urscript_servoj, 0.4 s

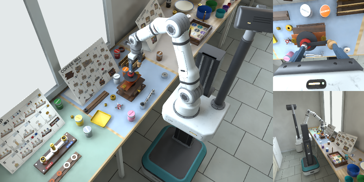R joints 100 18 119 2 43 -11, -11 -435 217, 3 -1 -100, -100 1 -3, 91. Torso joints 596. Base. Camera 944 245 1410, -51 -36 -78, -57 82 0
servoj([1.7450, 0.3194, 2.0714, 0.0388, 0.7477, -0.1935])
rq_move(43)
set_torso([0.596])
set_base([0.000, 0.000, 0.0000])

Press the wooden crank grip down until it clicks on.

servoj([1.8074, 0.3740, 2.0630, 0.2204, 0.7530, -0.3923])
set_torso([0.594])
set_base([0.000, 0.000, -0.0001])
